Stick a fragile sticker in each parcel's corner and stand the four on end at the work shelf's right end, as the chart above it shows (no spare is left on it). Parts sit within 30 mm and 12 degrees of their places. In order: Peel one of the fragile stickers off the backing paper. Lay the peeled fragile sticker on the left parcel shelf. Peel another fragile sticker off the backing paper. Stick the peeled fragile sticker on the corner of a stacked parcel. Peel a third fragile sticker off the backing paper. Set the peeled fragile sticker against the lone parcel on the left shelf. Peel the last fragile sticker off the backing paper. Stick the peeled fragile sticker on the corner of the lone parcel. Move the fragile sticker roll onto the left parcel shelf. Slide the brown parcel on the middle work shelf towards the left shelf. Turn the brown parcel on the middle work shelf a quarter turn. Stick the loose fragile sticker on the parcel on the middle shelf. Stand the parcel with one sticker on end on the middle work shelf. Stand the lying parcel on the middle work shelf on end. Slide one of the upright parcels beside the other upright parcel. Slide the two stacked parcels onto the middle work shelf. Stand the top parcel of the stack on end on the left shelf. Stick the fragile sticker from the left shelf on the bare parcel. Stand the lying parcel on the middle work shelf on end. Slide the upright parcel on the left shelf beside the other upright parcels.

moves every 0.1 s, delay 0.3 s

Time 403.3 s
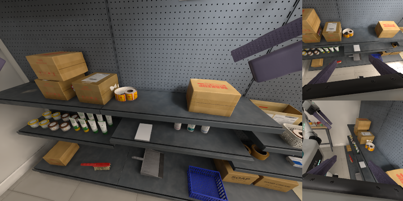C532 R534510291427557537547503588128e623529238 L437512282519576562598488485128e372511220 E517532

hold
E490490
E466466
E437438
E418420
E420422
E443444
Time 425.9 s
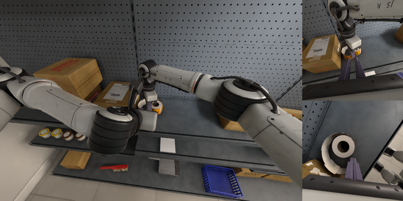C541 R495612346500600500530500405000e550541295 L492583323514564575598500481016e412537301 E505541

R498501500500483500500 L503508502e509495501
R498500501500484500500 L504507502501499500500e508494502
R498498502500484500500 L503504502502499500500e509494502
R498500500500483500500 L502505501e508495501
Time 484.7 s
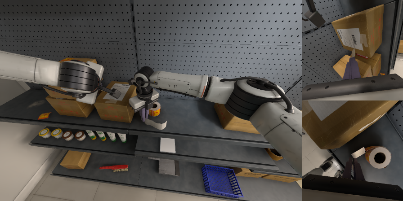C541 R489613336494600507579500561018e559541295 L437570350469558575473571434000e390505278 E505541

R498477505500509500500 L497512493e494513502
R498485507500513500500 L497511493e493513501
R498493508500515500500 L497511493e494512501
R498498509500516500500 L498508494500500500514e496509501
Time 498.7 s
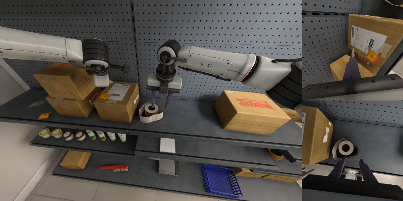C541 R512591339495599513599507485066e577530293 L438567366462565566508573432000e398506284 E505541

R519494499500508501500 L502500519500503507500
hold
R499500500
hold
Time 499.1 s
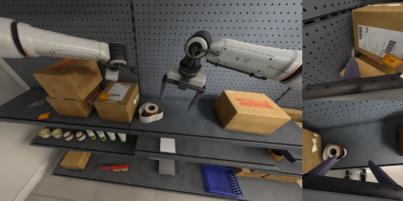C541 R529585338494599515592512463128e593528286 L439568382453558566489571430000e412507293 E505541

R503500500500501500500 L500502500
R517498500501505501500 L500511500
R533496500501510502500 L500520499
R544495500501513503500 L500521496
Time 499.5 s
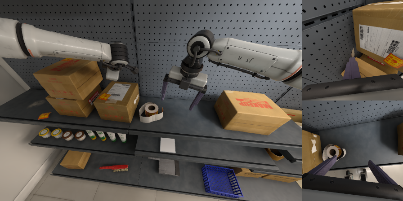C541 R529585338494599515592511463128e594528285 L440568382453558567488571431000e414508294 E505541

R549495499501514503500 L500517494
R551494499501515503500 L499513493
R551494500501515503500 L499512493
R550494500501515502500 L499512492
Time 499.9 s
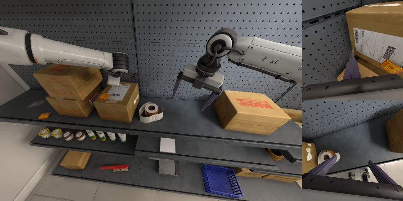C541 R544583338493598518585515449128e604529280 L439575381453558567488571431000e414510295 E505541

R550495499500514502500 L498510493499500500514
R551494499500514503500 L498506496
R551494499501515503500
R551495500501515502500 L501499500
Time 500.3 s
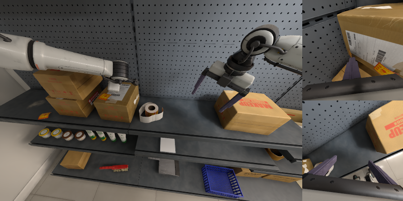C541 R567581338493597521570520431128e617530268 L439581378453558567488571431000e413512295 E505541

R551495500501515502500 L501499501
R551494500501515502500e511498479 L500499502
R551494500501515502500 L500498503
R550494500501515503500 L500498503
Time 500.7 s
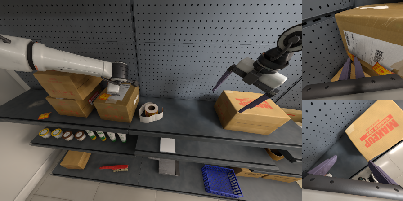C541 R589578338493597524552524418128e625532257 L439581378453558567488571430014e412513295 E505541

R551494499501515503500 L501498502
R552494499501515502500 L500494498
R551494500502515502500 L499490495
R550494500502515502500 L499488498
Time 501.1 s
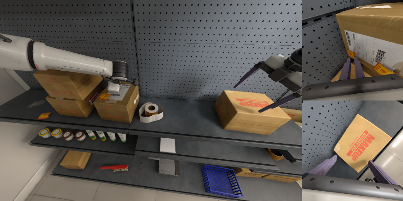C541 R612576337494596527530527409128e629532249 L439580378453558566488570430014e412513295 E505541

R551494500501515502500 L501486503
R551494500501515502500 L502483510
R549495499501514502500 L503483514
R543496499501512502500 L502490509
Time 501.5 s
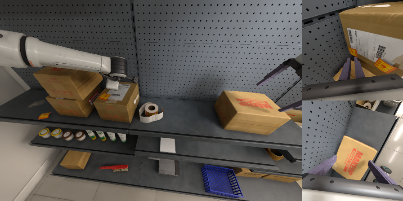C541 R635573337497595530508530405128e630532246 L439576378453558567488570430014e411511294 E505541

R534496500501510501500
R518497501501506500500
hold
R500500500
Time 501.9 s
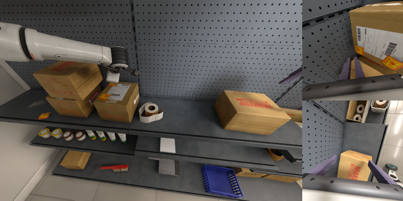C541 R655571336499595531487530406128e629531249 L439570382453558566488570430014e413509294 E505541

L500500500
L500502501
L498511508
L496520514
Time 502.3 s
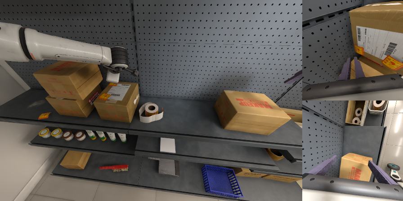C541 R658570337500595532484531406128e628530250 L440570382453558567488570430014e413509294 E505541

L496521512e506509506
L498517506
L500513502
L500511500
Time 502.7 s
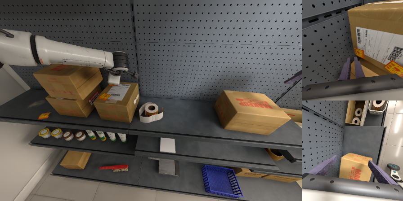C541 R658571337500595532484531406128e628530250 L438576386453558566488570430014e414512296 E505541

L500507500
L500502499
L499491494
L498478487
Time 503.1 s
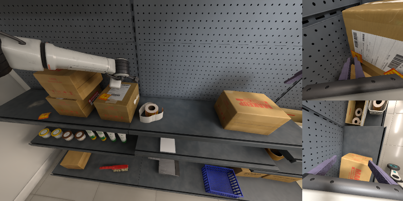C541 R658571337500595532484531406128e628530250 L438581387453558567488571430014e416515298 E505541

L497471485
L499474486500499499500
L507484486502496493500
L516494485503493488500
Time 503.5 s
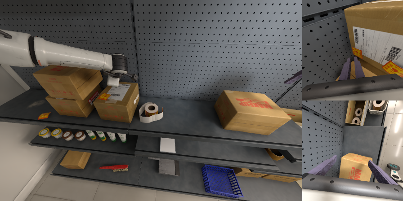C541 R658571337500595532484531406128e628530250 L438575383453558567488571430014e414512296 E505541

L520498484504492485500
L521499483504492485500
L520499483504492485500
L520499484504492485500
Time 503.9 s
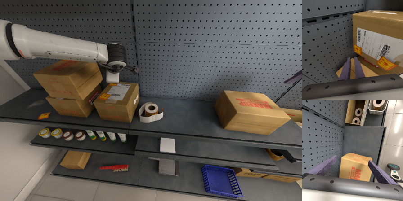C541 R658571337500595532484531406128e628530250 L442569376456561566502574432014e411508293 E505541

L520498484504492485500
L520498484504492485500e500497498
L520498484504492485500e500497498
L521498484504493484500e499499499
